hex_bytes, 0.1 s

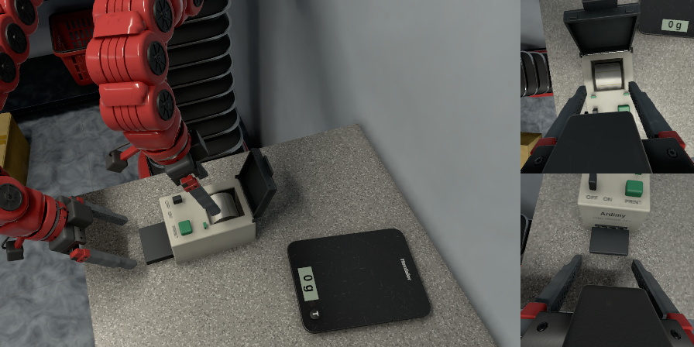R -227 742 398, 57 80 19, 33 0 -95, 80. L -79 657 449, 29 95 10, 33 0 -95, 67. Camera 1693, 1 80 59, 100 -2 0

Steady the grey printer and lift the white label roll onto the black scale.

80A80086B8008008000008317F9861800800800299
